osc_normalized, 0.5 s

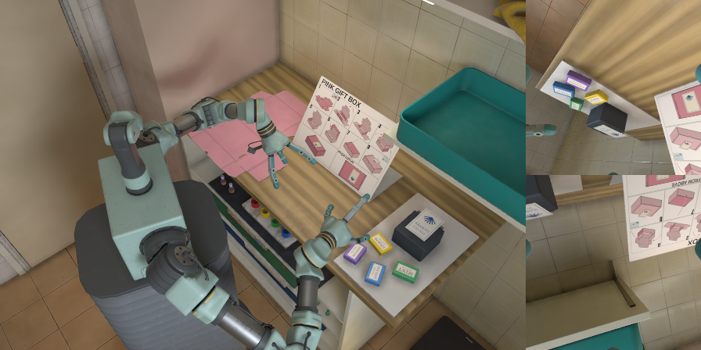R 594 -126 1026, 83 50 -26, -22 71 67, 142, tips 0 -82 147, 71 41 147, -71 41 147. L 492 124 1020, 33 -45 -83, 7 89 -45, 142, tips 0 82 147, 71 -41 147, -71 -41 147. Base. Camera 94 -833 2191, 19 62 -76, 94 -35 -5

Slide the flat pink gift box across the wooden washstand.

[0.004, -0.026, -0.005, 0.006, 0.000, 0.000, -1.00, 0.000, 0.000, 0.000, 0.000, 0.000, 0.000, 0.000, 0.000, 0.000, 0.002, -0.025, 0.005, 0.000, 0.005, 0.001, -1.00, 0.000, 0.000, 0.000, 0.000, 0.000, 0.000, 0.000, 0.000, 0.000, -0.017, 0.136, 0.057]
